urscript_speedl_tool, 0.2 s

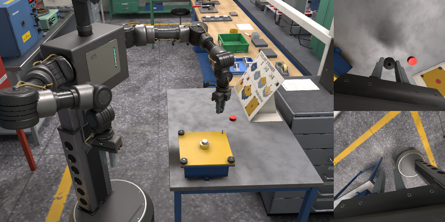R -235 742 814, 0 100 0, -95 0 33, 23. L 266 853 1334, 0 100 1, 70 0 72, 30. Base. Camera 1814, -1 54 84, 100 3 0

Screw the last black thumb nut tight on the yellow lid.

speedl(in_tool([0.000, 0.000, 0.000, 0.00, 0.00, 0.00]), a=5) # right
rq_move(201) # right
speedl(in_tool([-0.172, -0.202, -0.068, 0.00, 0.01, -0.67]), a=5) # left
rq_move(209) # left
set_base([0.000, 0.000, 0.00])
